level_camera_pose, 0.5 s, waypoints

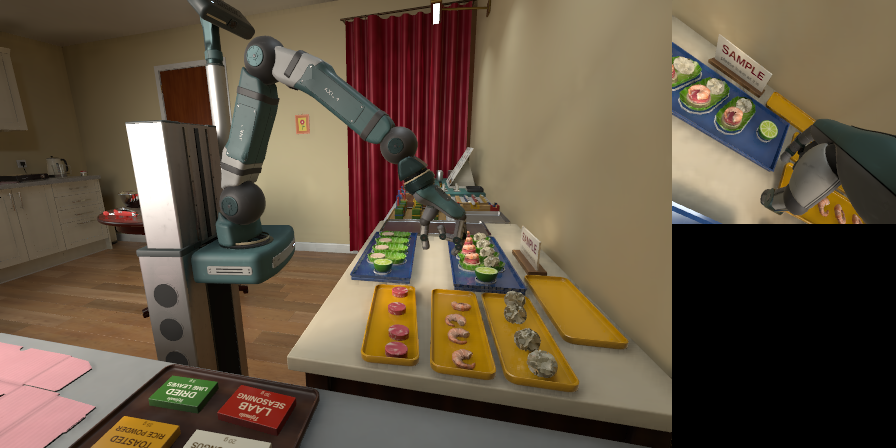R 220 222 689, -9 99 10, 90 12 -42, 28, tips 15 17 124, 15 77 125, 7 43 74. Base. Camera 314, -1 23 97, 100 4 0
R555555422491599510590512458028t500500500i500500500m500500500 B500500500

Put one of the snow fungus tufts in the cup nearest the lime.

R566560374493599491590502456029m500500499
